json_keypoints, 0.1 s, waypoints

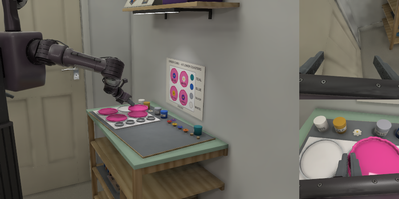R 603 -297 880, 74 -19 -64, -25 -97 0, 6. L 304 497 918, 78 -23 -58, -53 -73 -42, 110. Base. Camera -789 -1325 1389, 81 52 -27, 54 -84 0
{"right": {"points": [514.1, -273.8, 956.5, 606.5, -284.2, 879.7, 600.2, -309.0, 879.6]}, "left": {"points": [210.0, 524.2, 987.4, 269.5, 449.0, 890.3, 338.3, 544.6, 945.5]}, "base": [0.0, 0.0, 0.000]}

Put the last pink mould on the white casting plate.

{"right": {"points": [545.0, -210.0, 955.4, 637.9, -211.5, 878.5, 634.1, -236.0, 878.4]}, "left": {"points": [210.1, 524.1, 987.0, 269.7, 448.9, 889.9, 338.4, 544.4, 945.2]}, "base": [-0.2, 0.4, 0.000]}
